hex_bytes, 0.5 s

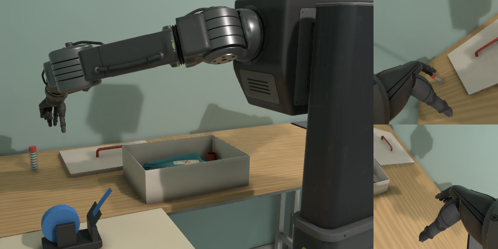R 277 251 1426, 0 100 0, -63 0 78, 81, tips 12 -11 103, 17 85 105, 3 89 105, -11 91 102, -23 88 86. L -400 315 1196, 0 100 0, 59 0 -81, 81, tips 13 10 103, 20 -89 104, 5 -90 105, -9 -34 56, -18 -33 50. Base. Camera 492, 0 25 97, 100 0 0

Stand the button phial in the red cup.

7FE8028018008008000008008008008008008008008008008008008008008008008017FD801800800800000800800800800800800800800800800800800800800800DE86D5938
